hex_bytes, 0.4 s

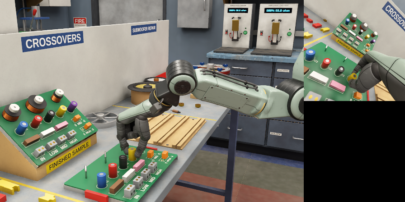R -55 387 826, -5 100 3, -85 -6 52, 7, tips 19 37 148, 21 73 150, 8 54 75, -13 51 68. Base. Camera 1279, 0 28 96, 100 0 0

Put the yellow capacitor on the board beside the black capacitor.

8028037E9800800800EFA7E872A83F7DA8CD840800800800800800800800800800
